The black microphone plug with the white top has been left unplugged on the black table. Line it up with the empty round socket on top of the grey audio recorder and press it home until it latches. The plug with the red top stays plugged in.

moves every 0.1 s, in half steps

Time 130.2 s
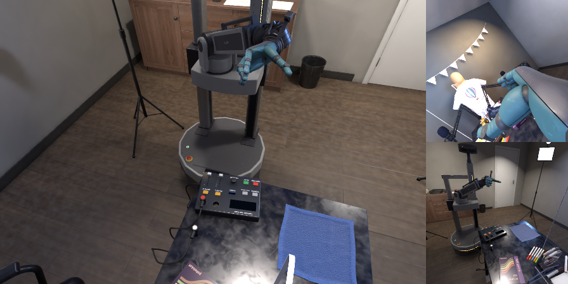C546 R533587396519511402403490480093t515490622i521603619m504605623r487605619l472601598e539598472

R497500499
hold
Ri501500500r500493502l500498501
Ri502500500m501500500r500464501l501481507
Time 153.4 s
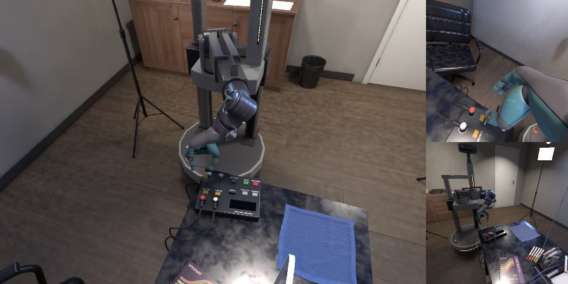C546 R488659379497595468402503517042t515519622i524576623m506576623r492532578l482532570e514616419

hold
hold
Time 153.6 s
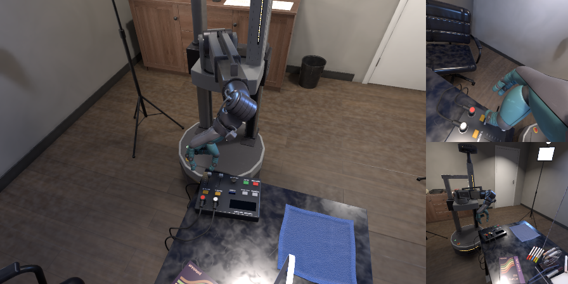C546 R488659379497595468402503517042t515519622i524576623m506576623r492532578l482532570e514616419

hold
hold
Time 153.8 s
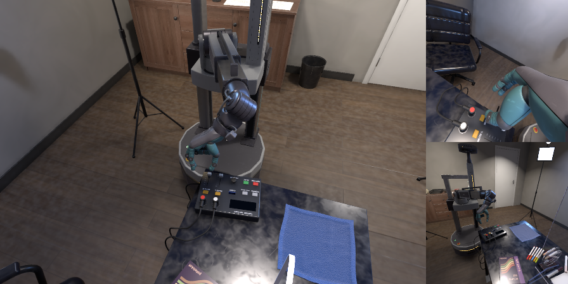C546 R488659379497595468402503517042t515519622i524576623m506576623r492532578l482532570e514616419

hold
hold
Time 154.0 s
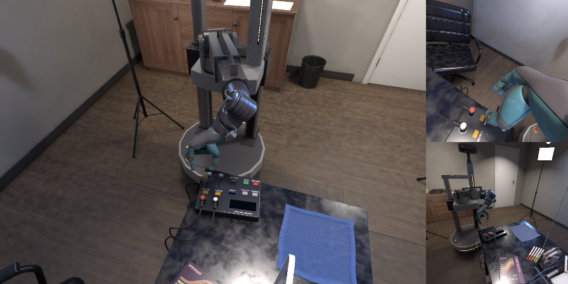C546 R488659379497595468402503517042t515519622i524576623m506576623r492532578l482532570e514616419

hold
hold
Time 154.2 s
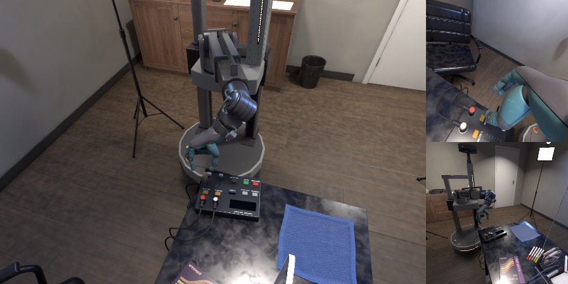C546 R488659379497595468402503517042t515519622i524576623m506576623r492532578l482532570e514616419

hold
hold
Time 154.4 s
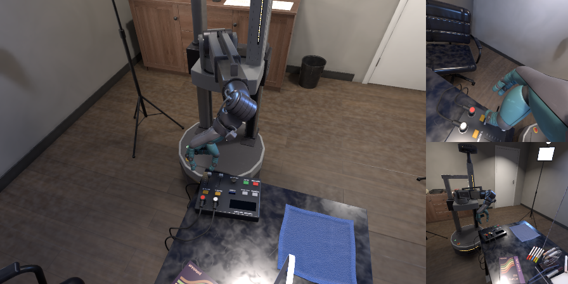C546 R488659379497595468402503517042t515519622i524576623m506576623r492532578l482532570e514616419

done
